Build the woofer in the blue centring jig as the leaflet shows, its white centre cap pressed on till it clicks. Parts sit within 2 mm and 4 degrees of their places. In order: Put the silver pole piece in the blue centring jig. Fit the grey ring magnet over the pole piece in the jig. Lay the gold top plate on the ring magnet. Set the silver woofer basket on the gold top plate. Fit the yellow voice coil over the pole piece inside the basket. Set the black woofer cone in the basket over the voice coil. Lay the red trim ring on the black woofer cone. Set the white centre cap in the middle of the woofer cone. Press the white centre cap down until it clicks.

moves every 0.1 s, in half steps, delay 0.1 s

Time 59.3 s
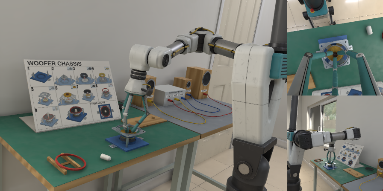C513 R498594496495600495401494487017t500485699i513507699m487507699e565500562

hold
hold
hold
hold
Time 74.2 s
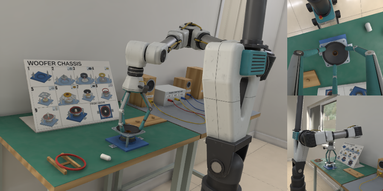C513 R497590496500600500400500495080t500455699i541523699m459522699e553496565

hold
hold
R499498496
hold
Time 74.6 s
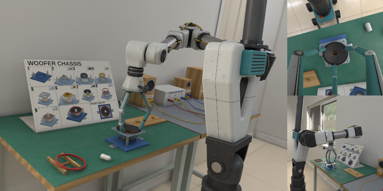C513 R498590496500600500400500495080t500455699i541523699m459522699e553496565

hold
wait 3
Rt500501500i495498500m505499500
Rt500494500i503502500m498503500
Rt500489500i507505500m493506500
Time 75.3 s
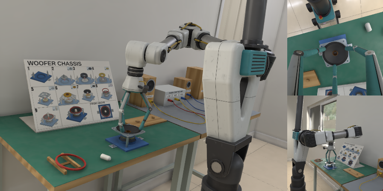C513 R497590496500600500400500495080t500455699i541523700m459523700e553496565

Rt500488500i509506500m491506500
Ri510506500m490506500
Rt500498500i512507500m489506500
Ri503502500m496502500
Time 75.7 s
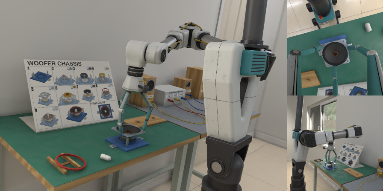C513 R497590496500600500400500495101t500443699i549528700m451529700e553496565

Rt500501500i499499500m501499500
R501490498
R501480498
R501472498m501499500
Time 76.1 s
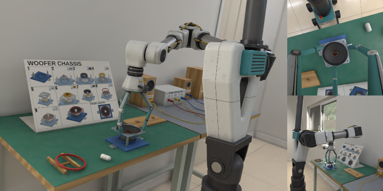C513 R497590496500600500400500495101t500444699i550529699m450529700e553496565

R501470498
R501478496
Ri499500500
hold
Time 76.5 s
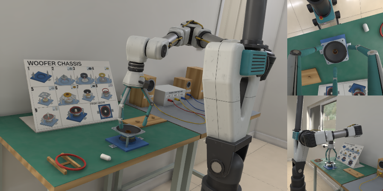C513 R498586496500600500400500495101t500444699i550529699m451528700e554494565

R499498497
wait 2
Rt500498500i502501500m499501500
Rt500488502i510506502m490506502
Rt500474502i522513502m478513502
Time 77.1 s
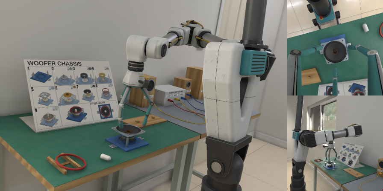C513 R497585496500600500400500495101t500443699i549529699m451528700e553494565

Rt500470501i528516500m472516500
Rt500477499i523513498m477513498
Rt500486498
hold
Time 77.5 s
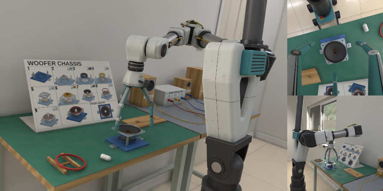C513 R497585496500600500400500495169t500410701i579546701m421545701e553494565

hold
hold
R498480493502496501500t500505500i496497500m505498500
R494460487502488501500t500511500i491494500m509495500
R481440468503480503500t500511500i490494500m510494500
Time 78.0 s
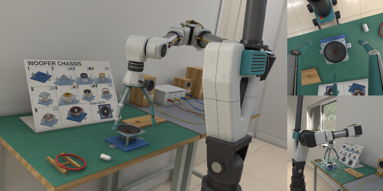C513 R497585496500600500400500495175t500405700i582547700m418547700e553493565

R467432448503474503500t500511500i491495500m509495500
R452438426503470503500t500511500i491495500m509495500
R439450407504466501500t500511500i491495500m509495500e423468431
R433468396506464502500t500511500i491495500m509495500
